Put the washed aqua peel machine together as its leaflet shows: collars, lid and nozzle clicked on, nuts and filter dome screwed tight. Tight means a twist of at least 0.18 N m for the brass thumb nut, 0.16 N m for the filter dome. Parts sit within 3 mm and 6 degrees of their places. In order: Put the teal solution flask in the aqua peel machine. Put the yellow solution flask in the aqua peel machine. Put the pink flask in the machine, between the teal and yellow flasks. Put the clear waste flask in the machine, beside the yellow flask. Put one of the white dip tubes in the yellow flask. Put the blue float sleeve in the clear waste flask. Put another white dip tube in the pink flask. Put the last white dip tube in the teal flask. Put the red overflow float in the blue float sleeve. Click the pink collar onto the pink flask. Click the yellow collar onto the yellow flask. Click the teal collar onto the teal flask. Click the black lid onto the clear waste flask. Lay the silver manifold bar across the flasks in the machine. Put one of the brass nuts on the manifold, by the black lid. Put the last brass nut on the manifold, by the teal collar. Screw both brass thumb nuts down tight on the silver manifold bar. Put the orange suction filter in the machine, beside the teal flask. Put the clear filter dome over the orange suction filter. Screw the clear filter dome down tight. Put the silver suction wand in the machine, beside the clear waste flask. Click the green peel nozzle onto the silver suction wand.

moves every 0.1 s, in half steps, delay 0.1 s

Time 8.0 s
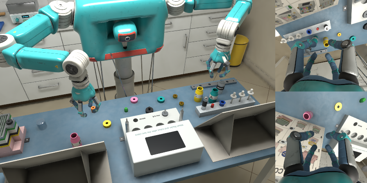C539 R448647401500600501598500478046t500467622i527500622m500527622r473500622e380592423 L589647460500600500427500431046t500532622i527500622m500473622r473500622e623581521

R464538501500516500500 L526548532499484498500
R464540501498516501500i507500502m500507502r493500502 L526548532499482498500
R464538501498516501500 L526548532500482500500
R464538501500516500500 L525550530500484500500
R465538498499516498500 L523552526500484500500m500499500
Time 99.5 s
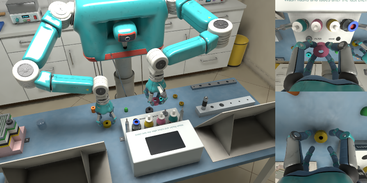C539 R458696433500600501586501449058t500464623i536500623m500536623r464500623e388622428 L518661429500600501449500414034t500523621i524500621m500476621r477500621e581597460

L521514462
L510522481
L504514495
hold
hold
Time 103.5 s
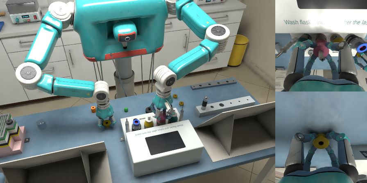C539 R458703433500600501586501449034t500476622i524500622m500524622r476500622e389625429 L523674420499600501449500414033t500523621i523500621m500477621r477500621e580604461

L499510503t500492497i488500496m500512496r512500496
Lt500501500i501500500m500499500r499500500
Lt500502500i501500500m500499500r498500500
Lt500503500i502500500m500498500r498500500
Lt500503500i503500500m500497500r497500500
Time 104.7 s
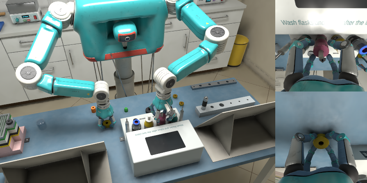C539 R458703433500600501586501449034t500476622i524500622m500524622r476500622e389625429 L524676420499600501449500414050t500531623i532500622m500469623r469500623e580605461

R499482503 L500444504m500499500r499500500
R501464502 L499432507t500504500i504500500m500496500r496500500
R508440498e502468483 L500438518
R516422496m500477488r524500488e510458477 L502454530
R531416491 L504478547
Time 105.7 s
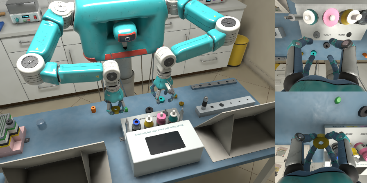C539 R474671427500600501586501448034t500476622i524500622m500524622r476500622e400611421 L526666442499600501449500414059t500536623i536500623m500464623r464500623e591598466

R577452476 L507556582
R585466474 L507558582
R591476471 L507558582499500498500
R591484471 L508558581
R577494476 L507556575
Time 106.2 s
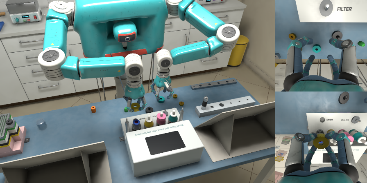C539 R497662420500600502586501449034t500476622i524500622m500524622r476500622e422605419 L528683464500600500449500414059t500536623i536500623m500464623r464500623e596609474

R561502482497500499500 L505552565
R536512488 L502544544
R518520495 L500534522
R506514499 L500518509
R500504500
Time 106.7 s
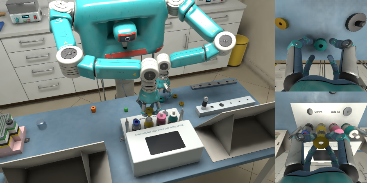C539 R509665416500600501586501449034t500476622i524500622m500524622r476500622e437605423 L529695476500600500449500414059t500536623i536500623m500464623r464500623e598620481

hold
hold
R500504500497500499500 L498514501e494504497
R502512499 L498528501
R502514499 L499530503
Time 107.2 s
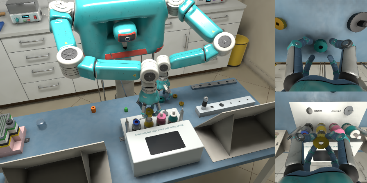C539 R509665416500600500586500449034t500476622i524500622m500524622r476500622e437606423 L529697476500600500449500414059t500536623i536500623m500464623r464500623e597621481

R501514502 L499524503t500496500i496500500m500504500r504500500
R499524503 L499512503t500488500i489500500m500511500r511500500
R499534503t500519491i473499485m500473485r527499485 Lt500491498i487500497m500512497r512500497
R501534502t500528483i462500473m500462473r538500472 Lt500498500i498500500m500501500r502500500
R500530500t500529482i461500471m500461471r539500471 Lt500498500i498500500m500502500r502500500
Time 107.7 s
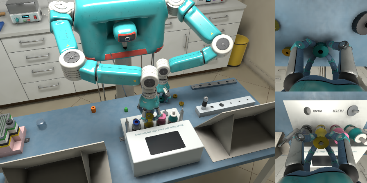C539 R510672416500600500586500449034t500476622i524500622m500523622r476500622e438609425 L528702477500600500449500414042t500528623i528500623m500472622r472500622e596624482

R498522501 Lt500485494i480500492m500519492r519500492
R499514503r539500471 Lt500472486i464500479m500536479r536500479
R499516503m500461471 Lt500470481i460500471m500540471r540500471
R498522501 Lt500472483i462500473m500538474r537500474
R498528501 Lt500474485i465500476m500535477r535500477
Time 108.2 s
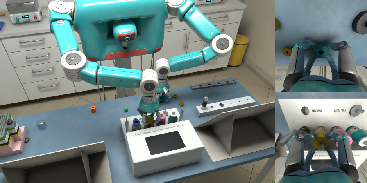C539 R510677416500600499586499449033t500477621i523500621m500523621r477500621e438612426 L528702477500600500449500414034t500523621i524500621m500476621r477500621e596624482

R498528501 Lt500476486i466500478m500533479r533500479
R498522501 Lt500477487i468500480m500532481r532500481
R498512501e500500500 Li468500481r531500482
R498504501 Lt500478488i469500481m500531482
R498496501 Lr530500482
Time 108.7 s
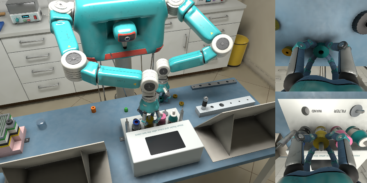C539 R510677416500600499586500449033t500477621i523500621m500523621r477500621e439611426 L528702477500600500449500414034t500523621i524500621m500476621r476500621e596624482

R498486501 Li470500482m500530483
R498480501
R499484503
Lt500479489r530500483
R500496500
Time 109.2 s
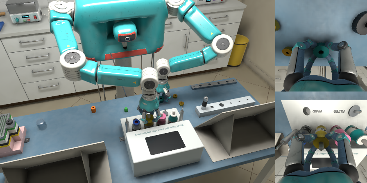C539 R510675416500600500586500449033t500477621i523500621m500523621r477500621e438610425 L528702477500600500449500414034t500523622i524500621m500476621r476500621e596624482

R500496500
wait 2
R501506502
R500512500t500522487i468500480m500468480r532500480
R498508501t500508496i488500495m500488495r512500495
R499502503t500499500i501500500m500501500r499500500
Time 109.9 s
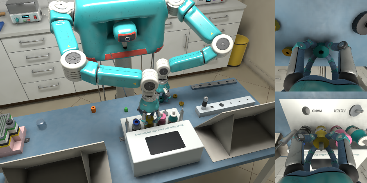C539 R510676415500600500586500449033t500477621i523500621m500523621r477500622e438611425 L529702477500600500449500414034t500523622i524500621m500476621r476500621e596624482

Rt500498500i501500500m500502500r498500500 Li471500483m500529483r529500483
Rt500497500i502500500m500502500r498500500
Rt500497500i503500500m500503500r497500500
Rt500495501i506500501m500506501r494500501
Rt500495501i506500501
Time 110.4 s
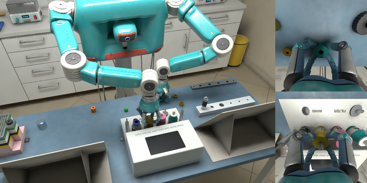C539 R510677416500600500586500449042t500472622i527500622m500527622r473500622e438611425 L529702477500600500449500414034t500523622i524500621m500476621r476500621e596624482

Rt500496501m500505501
Rr497500501
R498494501r498500500
R498482501
R499464503t500499500i501500500 L498496501
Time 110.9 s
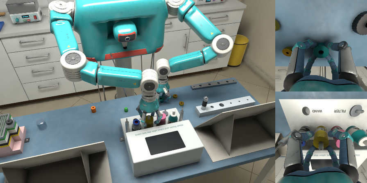C539 R509676416500600500586500449052t500468623i532500623m500533623r467500623e438611425 L529702477500600500449500414034t500523622i524500621m500476621r476500621e596624482

R499444503 L500482500
R495430503t500496500i504500500m500503500r497500500 L501466497
R481436507 L502446486
R467450515m500503500 L502432470
R447470523e448486482 L505430450
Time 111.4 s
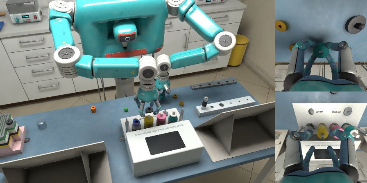C539 R507661417500600499586500449057t500464623i535500623m500535623r465500623e435604422 L529694474500600500449500414034t500523622i524500621m500476621r476500621e598620480

R432486529e433496483 L509432435
R425496530e426502487 L513434426
R425502530 L511434422
R426518532503500501500 L511436422
R426536532 L512436424
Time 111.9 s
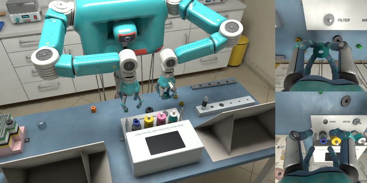C539 R488660424501600499586499449059t500464623i536500623m500536623r464500623e417603418 L532676455500600500449500414034t500523622i524500621m500476621r476500621e599605475

R430548530 L513436421
R439548525501500502500 L513440421e485456481
R458542519 L513450421
R479532511 L511464422
R491516505 L510484436
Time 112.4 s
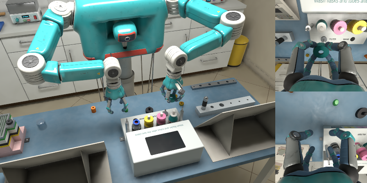C539 R473672430500600501586501449059t500464623i536500623m500536623r464500623e401610421 L535661432500600501449500414034t500523622i524500621m500476621r476500621e596593470

R496502502 L508504455
L505520475
L502526490
L502516499
L501504502
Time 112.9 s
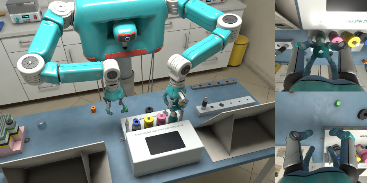C539 R472674430500600501586501449059t500464623i536500623m500536623r464500623e400611421 L537664423500600501449501414034t500523622i524500621m500476621r476500621e592595467

hold
hold
L501504502
L501512502499500498500
L501516502
L499516503
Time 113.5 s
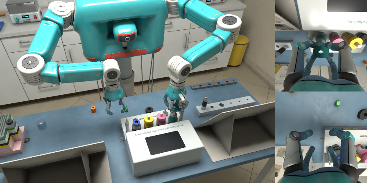C539 R472674430500600501586501449059t500464623i536500623m500536623r464500623e400611421 L537666423500600500449500414034t500523622i524500621m500476621r476500621e592596467

L499524503
L501532502t500476486i466500477m500534478r534500478
L501534502t500473483i462500472m500538473r537500473
L499530503t500472483r538500473
L499522503m500538472r538500472
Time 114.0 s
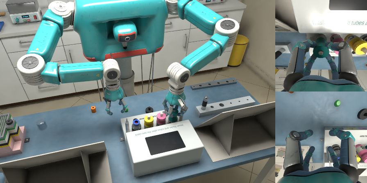C539 R472674430500600501586501449059t500464623i536500623m500536623r464500623e400611421 L537673423501600500449500414034t500523621i524500621m500476621r476500621e591600467

L498514501500500500500
L499516503
L502522504
L502526504
L502530504
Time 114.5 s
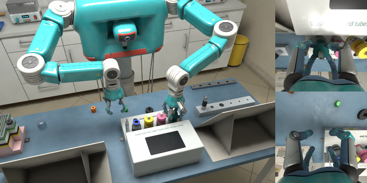C539 R472673431500600501586501449059t500464623i536500623m500536623r464500623e400611421 L537677423500600500449500414033t500523621i523500621m500476620r477500620e590602467

L500520504
L501512506
L502502504
L502494504
L500486504
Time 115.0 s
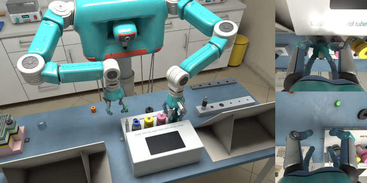C539 R472674431500600501586501449059t500464623i536500623m500536623r464500623e400611421 L537677423501600500449500414033t500523621i523500621m500477620r477500620e590602467

L499480503
L499482503
hold
hold
hold
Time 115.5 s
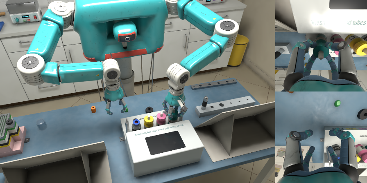C539 R472674430500600501586501449059t500464623i536500623m500536623r464500623e400611421 L537674423500600500449500414033t500523621i523500621m500477620r477500621e591601467

L501506502
L501516502t500478488i469500482m500531482r531500482
L499512503t500492497i488500496m500512496r512500496
Lt500501500i501500500m500499500r499500500
Lt500502500i501500500m500499500r499500500
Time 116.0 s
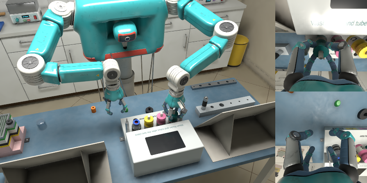C539 R472673430500600501586501449059t500464623i536500623m500536623r464500623e400611421 L537677423501600500449501414035t500524622i524500622m500476621r476500621e590602467

Lt500503500i502500500m500498500r498500500
Lt500503500i503500500m500497500r497500500
Lt500503500
hold
Lt500503501i503500501m500498501r497500501
Lt500503501i504500501m500497501r496500501
L500494500t500503501m500496501r496500501
L500480500
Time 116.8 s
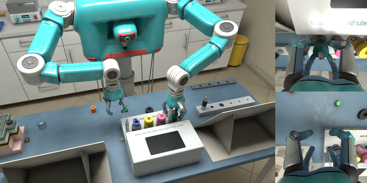C539 R472674430500600501586501449059t500464623i536500623m500536623r464500623e400611421 L537677423501600500449501414047t500531623i530500623m500470622r470500622e590602467

L499462503i502500500
L499438503t500501500
R502498504 L502422504t500505500i505500500m500495500r495500500
R514502511 L509428513t500507500i507500500m500493500r493500500
R532506522 L517444525
